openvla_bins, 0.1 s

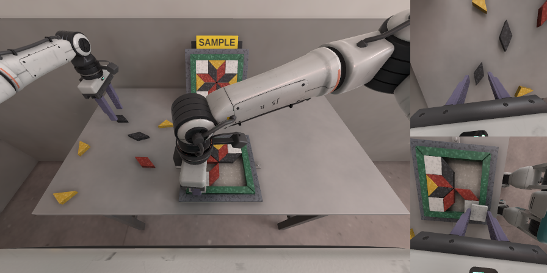R -21 129 446, -1 60 80, -6 79 -60, 46. L -365 -101 640, 0 60 80, 0 80 -60, 55. Base. Head 0 53. Camera 495, 0 -61 -79

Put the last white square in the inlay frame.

146 126 130 128 127 126 73 128 128 128 128 128 128 110 128 128 128 128 128
